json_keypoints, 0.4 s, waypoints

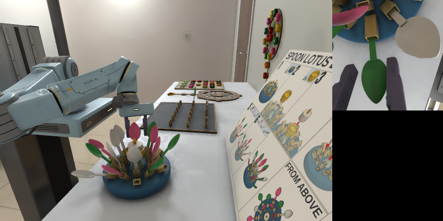R 440 -201 65, 17 -41 -90, -93 -36 -1, 40. Camera 663 -674 315, -21 92 -33, 98 21 -4
{"arm": {"points": [420.0, -151.7, 172.6, 467.8, -189.8, 65.1, 411.9, -211.5, 64.7]}}

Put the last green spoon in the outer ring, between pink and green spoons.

{"arm": {"points": [413.8, -134.7, 190.4, 461.0, -172.2, 82.4, 404.9, -193.5, 81.9]}}
